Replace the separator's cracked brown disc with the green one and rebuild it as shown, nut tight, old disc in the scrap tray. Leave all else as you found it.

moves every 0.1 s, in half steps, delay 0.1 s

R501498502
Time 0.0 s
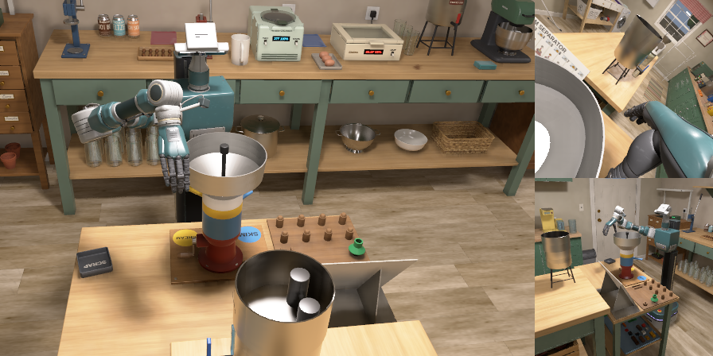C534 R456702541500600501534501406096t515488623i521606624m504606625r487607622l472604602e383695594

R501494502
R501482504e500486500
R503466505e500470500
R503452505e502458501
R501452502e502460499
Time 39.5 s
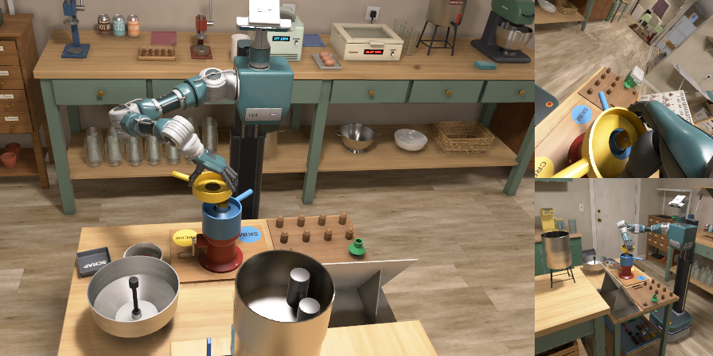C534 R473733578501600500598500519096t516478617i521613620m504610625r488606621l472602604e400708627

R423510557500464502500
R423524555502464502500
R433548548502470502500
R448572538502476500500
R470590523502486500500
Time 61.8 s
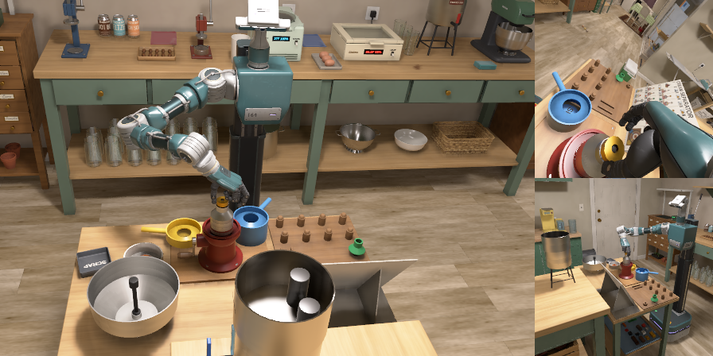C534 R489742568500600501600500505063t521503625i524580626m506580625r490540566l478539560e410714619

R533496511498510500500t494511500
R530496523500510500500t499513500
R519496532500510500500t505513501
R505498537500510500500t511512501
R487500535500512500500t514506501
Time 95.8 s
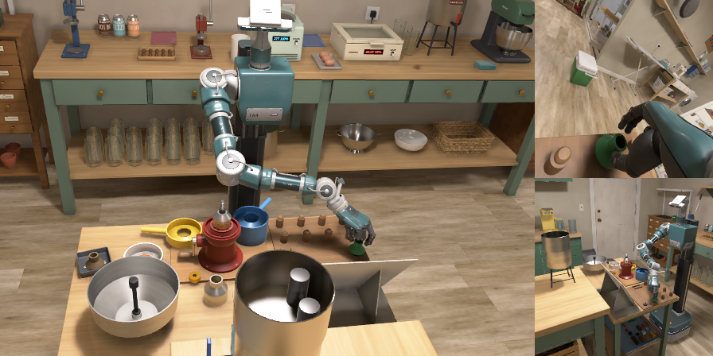C534 R600788587519598492589480458036t515522624i524573625m507574625r490540566l479539559e487737609

Rt500504500i500496500m500495500
Rt500504500i500496500m500495500r501500500
Rt500499500i500496500m500495500
Ri500496500m500498500
Ri500495500m500501500
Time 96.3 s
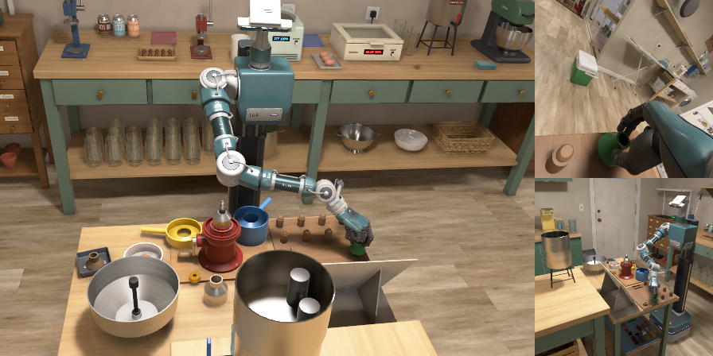C534 R600789587519598492589480458027t515525625i524567625m507567625r490540566l479539560e487737610

R500500502i500495500
Rt500501500i500499500m500499500
Rt500506499i500499499m500496499r500500499l500500499
R500498502t501507499r500500497l500500497
R500484502t501507499i500498499l501500497
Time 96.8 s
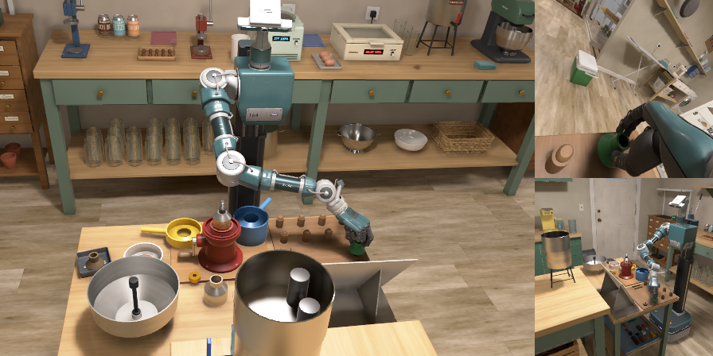C534 R600789587519598492589480458026t515524624i524564625m507566625r491540566l479539560e487737610

R500468502t501507499i499497500m500497499r500500497
R500458502t500508499m499496499r500500497l501501497
R500460502i499496499
R502474502t501509498i499495498m500495498r499500497e501480490
Rt501510498i500494499m500494499r499500497l500500498e501488494
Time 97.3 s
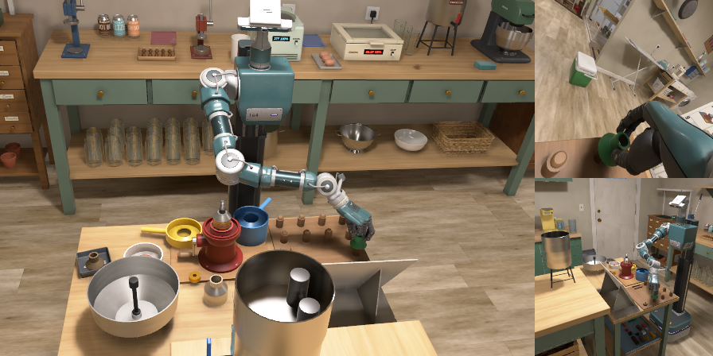C534 R600782587519598491589479458024t515525625i523564626m506565625r491540561l479540555e486734608

R500498502l500500498
Rr500501497l500500498
R500498502i499495498m500495498l500501498
Rt501511497
R490494501r500501499
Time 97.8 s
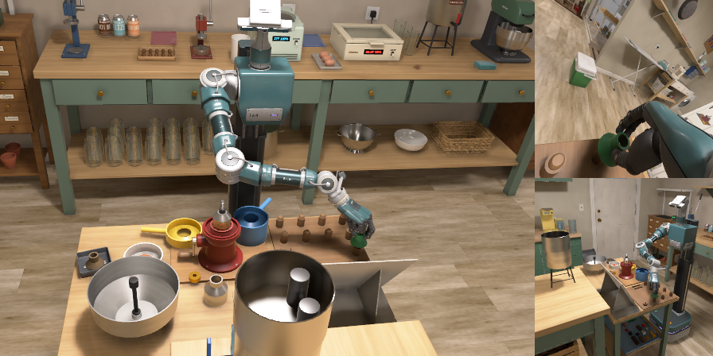C534 R600780587519598492589480458023t515525625i524563626m506564626r490541557l479540552e486733607

R468484499t501512497m500495498r500501499l500501499
R442470495
R420462491i499495499r500501499
R409456490t501513497i499494499m500494498r499501499
R405454490e407470484
